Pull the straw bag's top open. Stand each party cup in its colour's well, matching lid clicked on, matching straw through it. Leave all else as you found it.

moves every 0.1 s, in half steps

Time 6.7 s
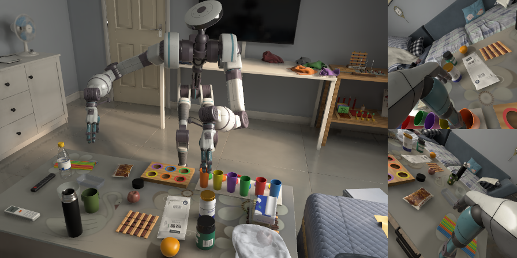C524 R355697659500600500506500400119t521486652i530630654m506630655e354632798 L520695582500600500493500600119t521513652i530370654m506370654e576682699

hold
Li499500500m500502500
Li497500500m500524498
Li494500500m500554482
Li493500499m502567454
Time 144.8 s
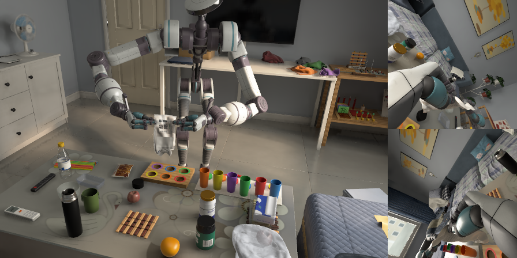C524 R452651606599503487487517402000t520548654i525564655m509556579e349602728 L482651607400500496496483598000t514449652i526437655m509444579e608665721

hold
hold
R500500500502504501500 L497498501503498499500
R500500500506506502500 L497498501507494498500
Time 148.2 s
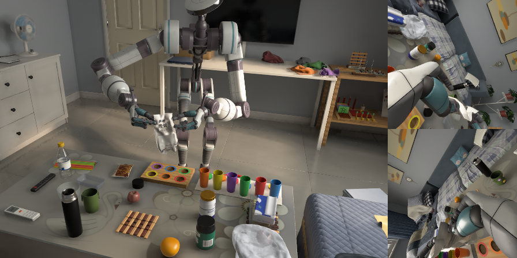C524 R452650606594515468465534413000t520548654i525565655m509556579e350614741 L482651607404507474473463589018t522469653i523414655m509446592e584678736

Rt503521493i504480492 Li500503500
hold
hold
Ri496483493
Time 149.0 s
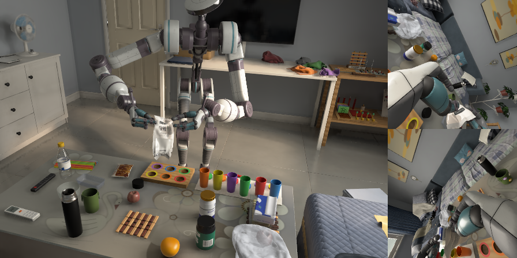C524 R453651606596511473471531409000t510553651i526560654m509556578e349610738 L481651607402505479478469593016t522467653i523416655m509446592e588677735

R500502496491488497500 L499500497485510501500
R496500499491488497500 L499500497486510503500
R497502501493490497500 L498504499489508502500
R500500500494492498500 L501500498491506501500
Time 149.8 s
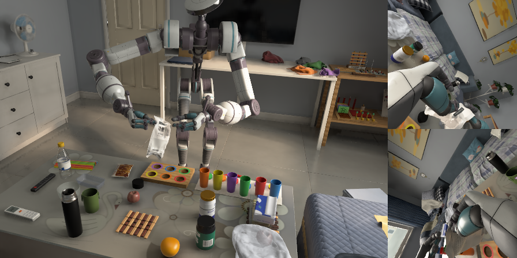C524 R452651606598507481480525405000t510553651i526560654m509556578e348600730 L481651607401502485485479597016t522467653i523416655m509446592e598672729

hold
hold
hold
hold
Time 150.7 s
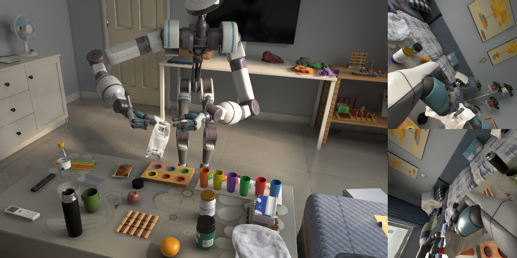C524 R452651606598507481480525405000t510553652i526560654m509556578e348600730 L482651608401502483483482597017t521468653i523415655m509446592e598673730

L523516519482488502500
L530520522476484502500
L526528527471480502500
L519532529469478503500
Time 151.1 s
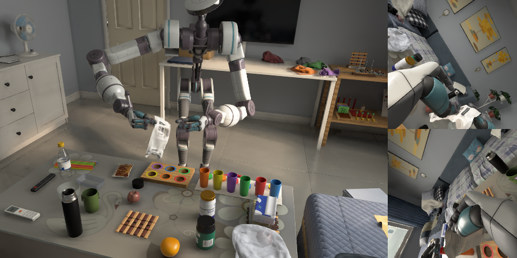C524 R452651606598507481480525405000t510553652i526560654m509556578e348600730 L487655612404497472472499596023t521472653i523412655m509446592e594678744

L504542529467478503500
L493546530467478503500
L482548530469478503500
L481548527471480502500
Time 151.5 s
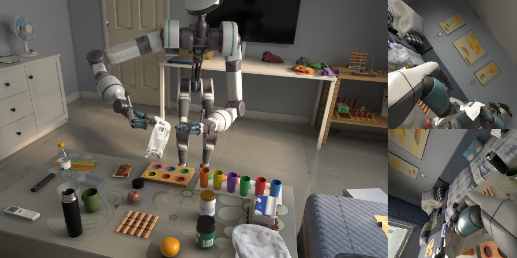C524 R452651606598507481480525405000t510553652i526560654m509556578e348600730 L486664618409488459458521588023t521472653i523412655m509446592e580684760

L480544520474482501500
L480540514480486501500
L483530506489492502500
L489518502
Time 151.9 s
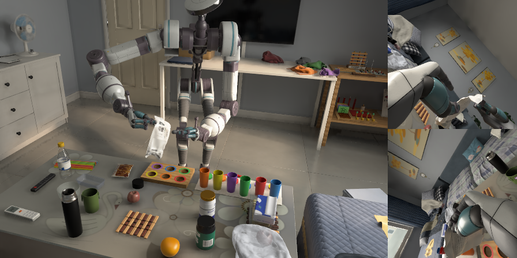C524 R452651606598507481480525405000t510553652i526560654m509556578e348600730 L483672620413482453450531581023t521472653i523412655m509446592e568685765

L494506498498500499500
L498502499
L500500500500500500500
hold
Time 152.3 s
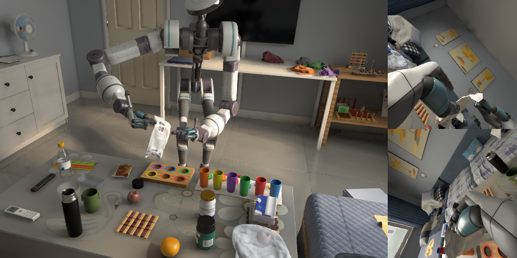C524 R452651606598507481480525405000t510553652i526560654m509556578e348600730 L482672620413482454450532581023t521472653i523412655m509446592e568685764

L498500499
L494500498
L486500497t500496500i500503500
L478498496i500504499
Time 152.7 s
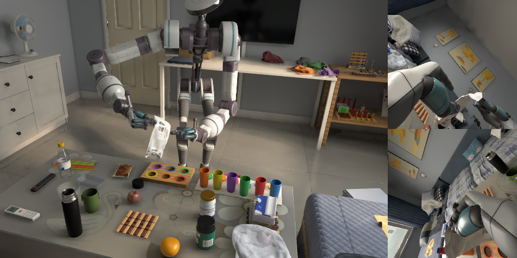C524 R452651606598507481480525405000t510553652i526560654m509556578e348600730 L480672620413482454450532581021t521471653i523414655m509446592e567685764

L472498494t501489498i501511498m500500498
L471496491t500499500i500502500m500500501
L476496491t500494499i501506499m500500499
L481496493t499503501i499497501m500500501
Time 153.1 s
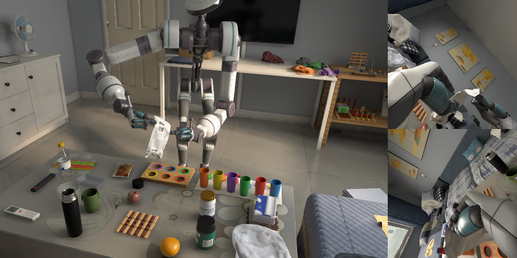C524 R452651606598507481480525405000t510553652i526560654m509556578e348600730 L475671618413482454450532581011t522465653i523420654m509446592e562685762

L488498493
hold
Lt500501500
L500500500t500497500i500502500
Lt500494500i501506500
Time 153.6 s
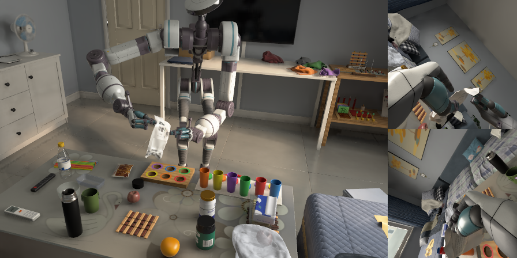C524 R452651606598507481480525405000t510553652i526560654m509556578e348600730 L473671617413482454450532581015t521467653i523418655m509446592e560685761

hold
Lt500495500i501506500
Lt500495500i501505500
Lt500495500i500505500
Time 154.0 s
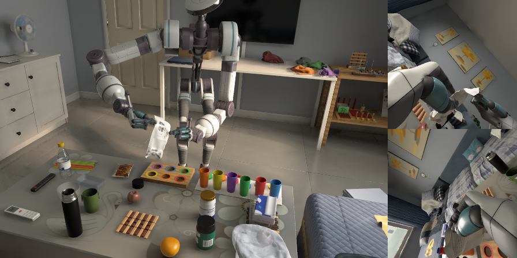C524 R452651606598507481480525405000t510553652i526560654m509556578e348600730 L473671617413482454450532581004t521460653i524425655m509446592e560685761

Lt500495500i500505500
Lt500495500i501505500
Lt500495500i501506500
Lt500495500i501506500
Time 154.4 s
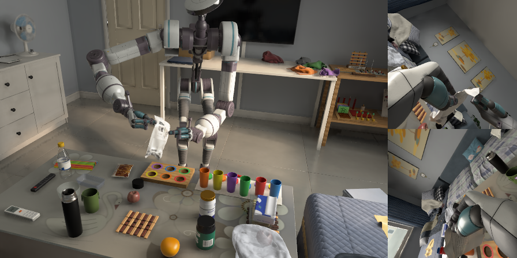C524 R452651606598507481480525405000t510553652i526560654m509556578e348600730 L473671617413482454450532581000t522454654i525431655m509446592e560685761

Lt500495500i501506500
Lt500495500i501506499
Lt500493499i501506498
Lt500492498i500507498
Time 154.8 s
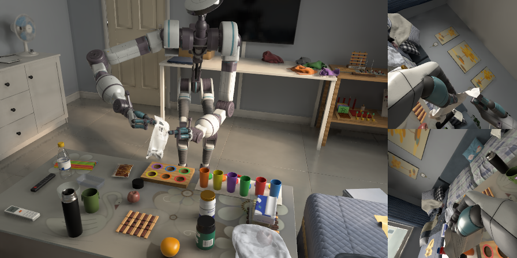C524 R452651606598507481480525405000t510553652i526560654m509556578e348600730 L473671617413482454450532581000t522452654i525433656m509446592e560685761

Lt502479492i503520492m500500497
Lt504468486i506533486m500501496
Lt504463483i507537482
Lm500500496
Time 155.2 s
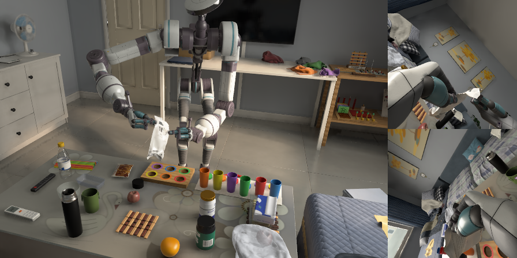C524 R452651606598507481480525405000t510553652i526560654m509556578e348600730 L473671617413482454450532581000t521452654i525434655m509446589e560685761

Lt504462483i507536482m500500496
Lm500500496
Lm500500496
Lm500500496
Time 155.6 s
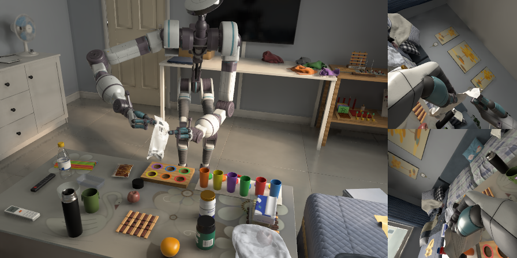C524 R452651606598507481480525405000t510553652i526560654m509556578e348600730 L473671617413482454450532581000t521451654i525434656m509446584e560685761

Lm500500496
Rt512511497i501490496m500500501 Lm500499497
Rt511497500i499506500m500500502 Lm500499498
Rt511481502i497522502m500499510 Lm500499498
